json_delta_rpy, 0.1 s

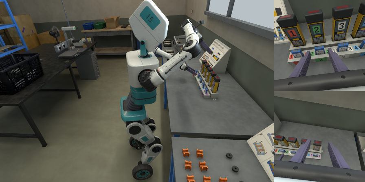R 551 5 1230, 68 -16 -71, -23 -97 0, 59. L 618 282 913, 81 -18 -56, -23 -97 -1, 59. Base. Camera -91 -1031 1595, 7 85 -53, 99 -12 -6

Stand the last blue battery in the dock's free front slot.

{"left": {"position": {"x": -15.1, "y": 3.4, "z": 14.3}}}
